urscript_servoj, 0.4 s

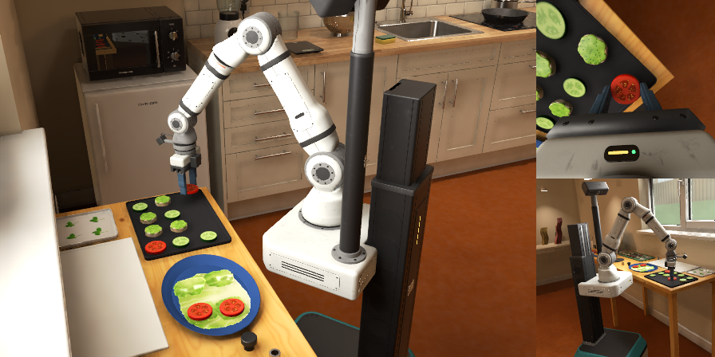R joints -10 25 118 0 37 0, 507 76 52, -1 0 -100, 16 -99 0, 51. Torso joints 392. Base. Camera -535 1289 870, 47 -76 -45, -85 -52 -1
servoj([-0.1697, 0.4352, 2.0633, -0.0024, 0.6507, 0.0074])
rq_move(137)
set_torso([0.392])
set_base([0.000, 0.000, 0.0000])

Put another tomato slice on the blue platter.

servoj([-0.3082, 0.3484, 2.1415, -0.0011, 0.6595, 0.1449])
rq_move(140)
set_base([0.000, 0.000, -0.0001])
